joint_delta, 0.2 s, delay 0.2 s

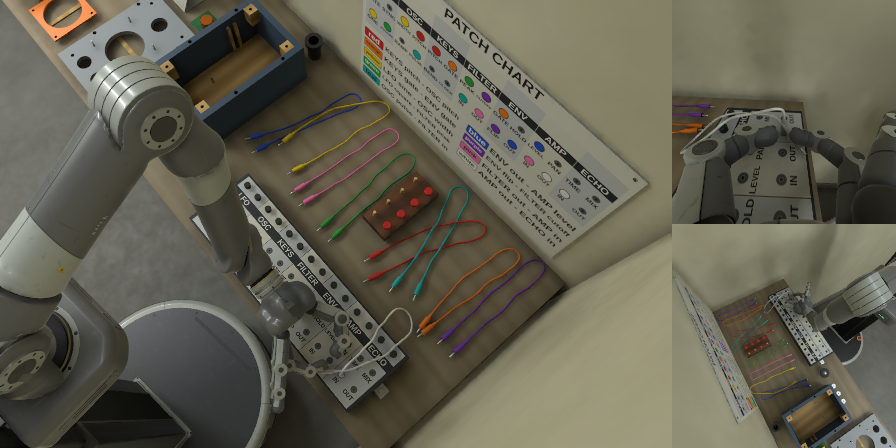R joints -2 60 -15 128 106 -68 117, 363 -342 90, -12 -94 -33, -99 13 -1, 13, tips 0 -19 158, 30 125 157, 0 17 161, -30 125 157. Torso joints 879. Base. Camera 311 -425 1184, 23 22 -95, 66 -75 -2

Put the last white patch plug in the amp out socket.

R501498499501499500498491t500505500i500499500m500494500r500499500 B500500500
